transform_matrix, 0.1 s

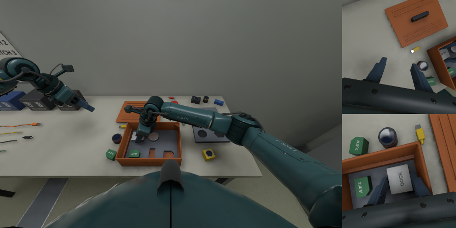R 417 154 35, 0 45 -89, 100 0 0, 51. L 484 366 164, 29 -27 -92, -61 -79 4, 56. Base. Head 0 46. Camera 109 0 497, 70 0 -72, 0 -100 0
right matrix: 0.005 1.000 -0.002 0.417 0.891 -0.004 0.455 0.154 0.455 -0.004 -0.891 0.035; gripper: 0.051
left matrix: 0.736 -0.612 0.291 0.484 -0.548 -0.790 -0.274 0.366 0.398 0.042 -0.917 0.164; gripper: 0.056
base: 0.000 0.000 0.000
head: -0.001 0.801

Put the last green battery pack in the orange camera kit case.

right matrix: 0.005 1.000 -0.005 0.418 0.891 -0.002 0.455 0.153 0.455 -0.006 -0.891 0.063; gripper: 0.062
left matrix: 0.863 -0.430 0.264 0.466 -0.379 -0.898 -0.224 0.352 0.333 0.094 -0.938 0.154
head: 0.001 0.798
